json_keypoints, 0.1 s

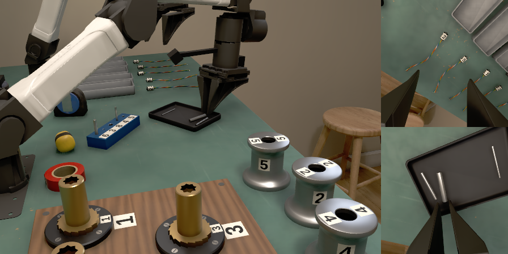R 451 -134 25, -12 -5 -99, -45 89 1, 15. L 388 133 134, 2 0 -100, -50 87 -1, 75. Camera 227 -897 329, 22 89 -40, 97 -25 -3
{"right": {"points": [465.7, -127.8, 144.0, 458.8, -149.9, 24.9, 443.2, -118.6, 25.2]}, "left": {"points": [385.8, 133.5, 254.0, 364.9, 174.5, 133.5, 412.1, 92.1, 134.7]}}

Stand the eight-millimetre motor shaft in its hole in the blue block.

{"right": {"points": [465.5, -127.9, 146.3, 459.2, -149.7, 27.2, 443.5, -118.4, 27.4]}, "left": {"points": [385.9, 133.4, 254.1, 364.8, 174.5, 133.6, 412.0, 92.1, 134.6]}}
